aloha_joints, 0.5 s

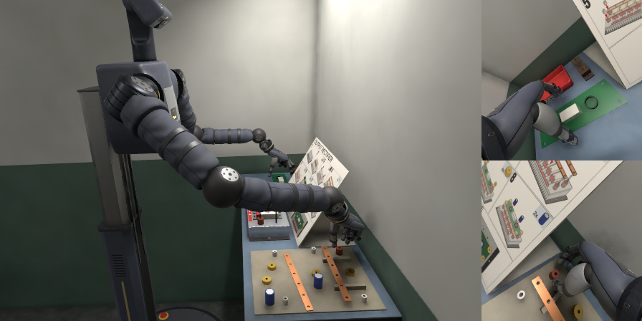R joints 51 29 -66 58 77 -39 -13, 642 -164 901, -8 13 -99, 85 53 0, 33, tips 15 23 124, 23 71 126, 6 71 126, -10 40 66, -21 39 60. L joints 2 39 -2 88 38 -52 2, 515 434 898, 0 0 -100, -100 -3 0, 94, tips 15 8 124, 24 -101 125, 6 -101 125, -10 -40 66, -22 -39 60. Torso joints 868. Base. Camera 369 -1039 1475, -3 95 -32, 100 2 -4
[0.039, 0.686, -0.036, 1.529, 0.665, -0.906, 0.037, 0.98, 0.015, 0.008, 0.124, 0.024, -0.101, 0.125, 0.006, -0.101, 0.125, -0.010, -0.040, 0.066, -0.022, -0.039, 0.060, 0.882, 0.514, -1.159, 1.018, 1.347, -0.682, -0.229, 0.35, 0.015, 0.023, 0.124, 0.023, 0.071, 0.126, 0.006, 0.071, 0.126, -0.010, 0.040, 0.066, -0.021, 0.039, 0.060, 0.868, 0.000, 0.000, 0.000]

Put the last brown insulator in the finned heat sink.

[0.041, 0.685, -0.038, 1.527, 0.664, -0.906, 0.037, 0.98, 0.015, 0.008, 0.124, 0.024, -0.101, 0.125, 0.006, -0.102, 0.125, -0.010, -0.040, 0.065, -0.021, -0.039, 0.059, 0.869, 0.500, -1.154, 0.987, 1.356, -0.669, -0.259, 0.23, 0.015, 0.027, 0.124, 0.023, 0.065, 0.126, 0.006, 0.065, 0.126, -0.010, 0.040, 0.066, -0.021, 0.039, 0.060, 0.868, 0.000, 0.000, -0.001]
